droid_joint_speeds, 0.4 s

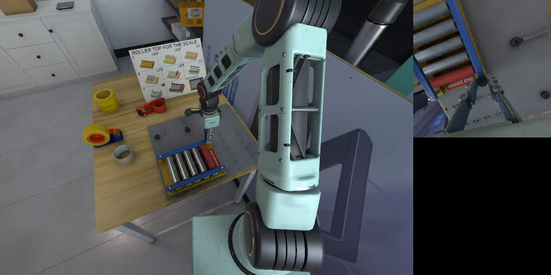R joints 6 40 22 111 -24 33 -73, 478 99 84, 0 2 -100, 97 25 1, 27. Torso joints 327. Camera -6 131 735, 59 -3 -80, -6 -100 0

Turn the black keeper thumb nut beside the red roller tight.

[-0.40, -0.07, -0.52, 0.01, 0.63, -0.09, 1.70, 0.84, 0.000]
